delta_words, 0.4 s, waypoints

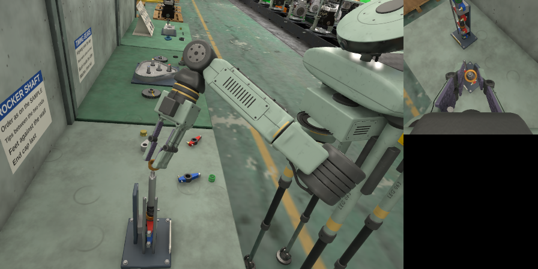R -57 384 468, -33 82 -47, -82 0 57, 28. Base. Camera 689, 7 55 83, 99 -13 0

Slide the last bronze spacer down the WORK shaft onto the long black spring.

R left 3 down 3 near 7 tipaway 0 close 28
